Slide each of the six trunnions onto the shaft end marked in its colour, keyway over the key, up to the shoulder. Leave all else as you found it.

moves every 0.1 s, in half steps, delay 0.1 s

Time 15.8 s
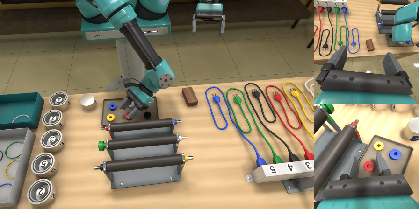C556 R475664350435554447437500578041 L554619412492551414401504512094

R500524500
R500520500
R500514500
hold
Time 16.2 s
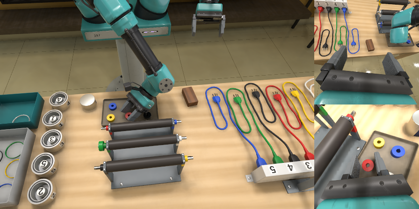C556 R475669350434554447438500578040 L554619412492551414401504512094

hold
R500500500500500500460
hold
hold
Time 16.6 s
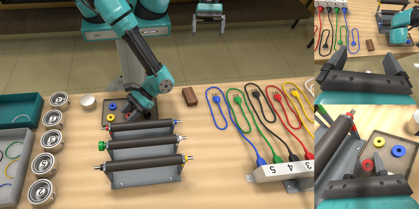C556 R475670350434554447438500578032 L554619412492551414401504512094

hold
hold
hold
R496476498500496492500
R492454498501492482500
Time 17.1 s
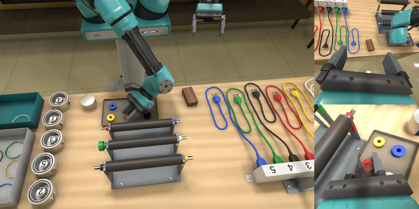C556 R475669350435554447437501578031 L554619412492551415401504512094

R486452495504492472500
R480462493506492466500
R477470491506492464500
R473476490504492464500
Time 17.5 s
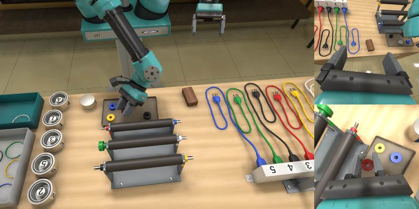C556 R471660349452568445434513574031 L554619412492551414401504512094

R471480490504492464500
R471484490504494464500
R471486490502496464500
R469488490502498464500
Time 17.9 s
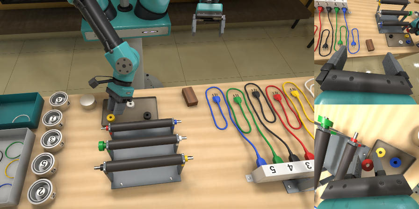C556 R465655347475580445436529571031 L554619412492551414401504512094

R469490488502498462500
R469492488502498462500
R469494488500498462500
R469494486498498464500
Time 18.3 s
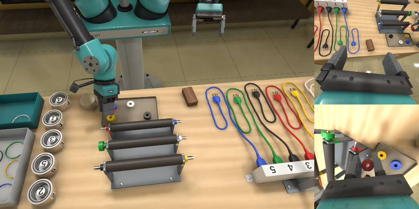C556 R458653344499584446446545571031 L554619412492551414401504512094

R469496486498500464500
R471498488498500462500
R473498486498500462500
R473498484498500462500
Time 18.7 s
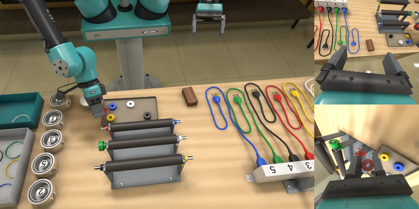C556 R451653341522580445460559570031 L554619412492551414401504512094

R475500484496500462500
R477502485494498464500
R483504485494498464500
R489506485494498466500
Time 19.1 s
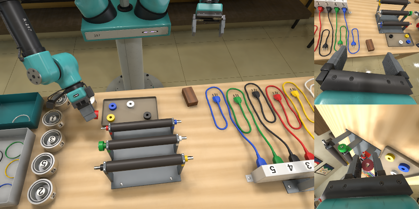C556 R446653338544569442478571567031 L554619412492551414401504512094

R495504486494498470500
R501504488495498476500
R504504492497498486500
R506504494498498492500
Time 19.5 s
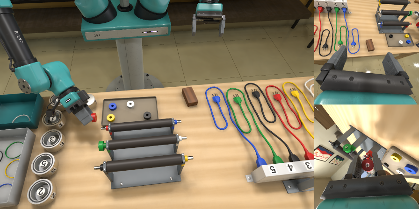C556 R446654335558556441492576565031 L554619412492551414401504512094

hold
hold
hold
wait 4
R503510488
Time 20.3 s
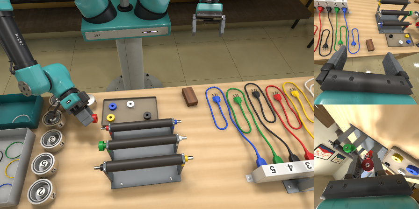C556 R446654335560554441494576564031 L554619412492551414401504512094

R505522476
R506526472
R508522472
R511518481
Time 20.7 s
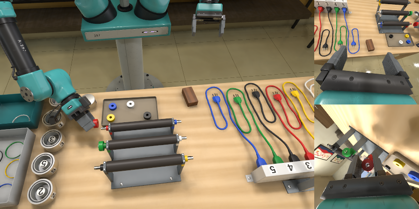C556 R447658331560554441494576564031 L554619412492551414401504512094

R513512489
R512504495
R514500499
R514500501
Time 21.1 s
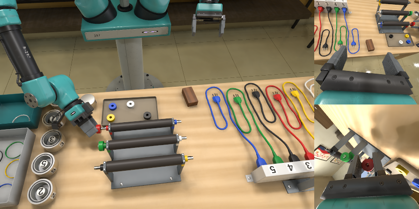C556 R450661328560554441494576564031 L554619412492551414401504512094

R512500503
R510500503
R512500503
L500500500
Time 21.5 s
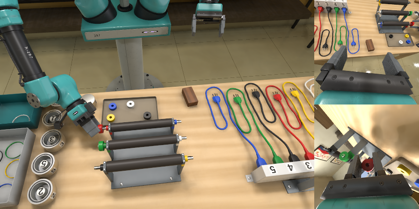C556 R452660328559555441494576564031 L554619412492551414401504512094

R504500500500500498500
hold
hold
R502500500 L500500500
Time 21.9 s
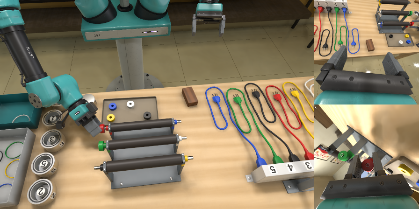C556 R453660328560554441495576564031 L554619412492551414401504512094

R506500500
R508500500
R512500501
R512500501
R510500501 L500500500
